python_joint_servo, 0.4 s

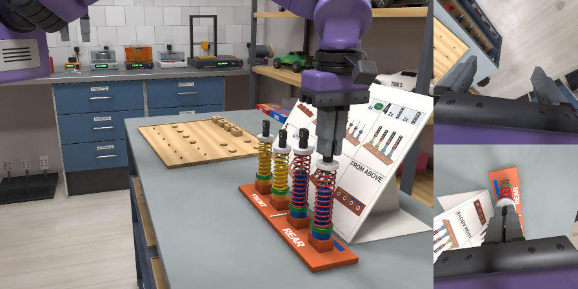R joints 147 60 -77 55 46 -76 -121, 132 -824 1020, 0 0 -100, -74 67 0, 8. L joints 155 13 23 102 -4 -72 49, 490 165 1153, 0 0 -100, 0 100 0, 94. Torso joints 838. Base. Camera -474 -966 1220, 82 48 -31, 50 -86 0
right.servo_j([2.560, 1.046, -1.341, 0.954, 0.798, -1.326, -2.109])
right.gripper.move(0.008)
left.servo_j([2.704, 0.232, 0.401, 1.777, -0.072, -1.256, 0.847])
left.gripper.move(0.094)
torso.move(0.838)
base.move(0.000, 0.000, 0.000)

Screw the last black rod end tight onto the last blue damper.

right.servo_j([2.519, 1.042, -1.342, 0.954, 0.848, -1.334, -1.796])
right.gripper.move(0.000)
left.servo_j([2.704, 0.232, 0.401, 1.776, -0.072, -1.256, 0.847])
